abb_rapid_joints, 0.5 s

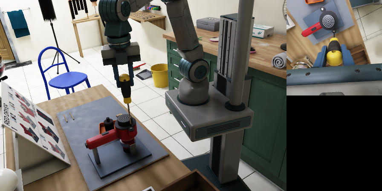R joints -7 13 37 88 -8 81 -38, 428 277 334, 0 0 -100, -99 13 0, 31. Torso joints 480. Base. Camera 514 949 647, -18 -86 -48, -96 25 -9
MoveAbsJ [-6.8,13.1,36.9,88.3,-8.2,81.3,-38.1], vmax, fine, tool0;
g_MoveTo 31.2;
Set_torso [480.4];
Set_base [0.0,0.0,0.0];

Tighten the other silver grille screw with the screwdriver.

MoveAbsJ [3.0,15.6,50.1,88.0,-12.5,82.3,-104.3], vmax, fine, tool0;
g_MoveTo 21.7;
